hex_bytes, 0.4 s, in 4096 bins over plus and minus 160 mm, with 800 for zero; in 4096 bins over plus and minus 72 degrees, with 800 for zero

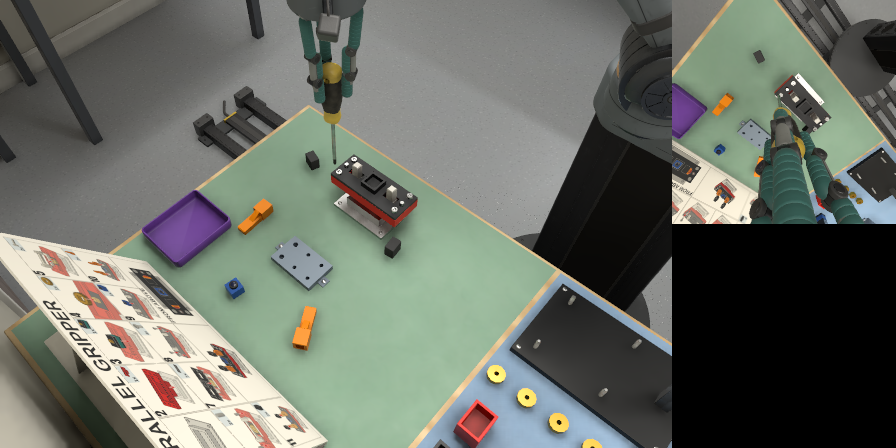R -26 559 635, 0 100 -1, 70 1 71, 31. Base. Camera 809, -3 82 57, 100 3 0

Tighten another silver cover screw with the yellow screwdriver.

85881E7ED7F87FD3A6D3C800800800
